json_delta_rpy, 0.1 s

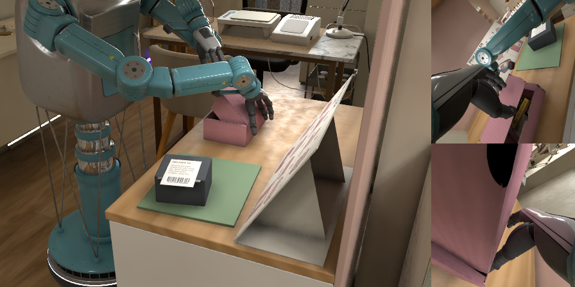R 622 7 866, 24 0 -97, 5 100 1, 96, tips 15 -12 123, 22 105 124, 4 106 125. L 464 2 1004, 17 0 -98, -82 56 -14, 52, tips 15 -13 125, 21 -79 126, 4 -81 125. Base. Camera 980 -1252 1486, -33 82 -47, 93 38 1

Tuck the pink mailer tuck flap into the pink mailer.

{"left": {"position": {"x": 5.7, "y": -3.6, "z": -1.9}, "rotation": {"roll": -0.1, "pitch": -2.1, "yaw": 0.5}}}
